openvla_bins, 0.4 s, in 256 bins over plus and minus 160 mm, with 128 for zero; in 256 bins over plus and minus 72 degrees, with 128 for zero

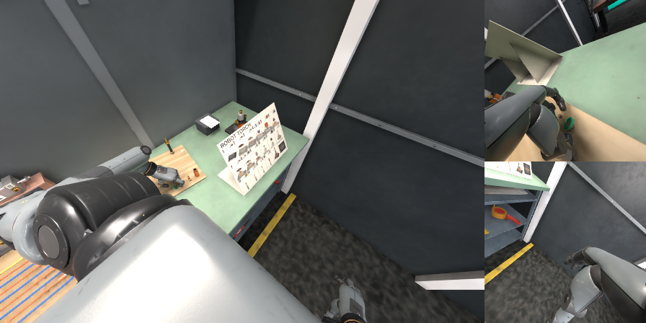R 308 456 544, 0 61 79, 64 -61 47, 96, tips 17 -13 122, 29 106 123, 6 107 125, -18 107 121. L -344 123 814, -1 62 78, -98 13 -12, 26, tips 17 -17 107, 27 -75 109, 6 -44 75, -13 -41 67. Base. Head 40 52. Camera 1545, 0 -62 -78

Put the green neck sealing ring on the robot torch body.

128 128 128 128 128 128 255 128 128 128 128 128 128 128 128 128 128 128 128 126 134 136 128 128 128 74 128 129 128 128 127 128 128 128 128 128 128 128 128 128 128 128 128
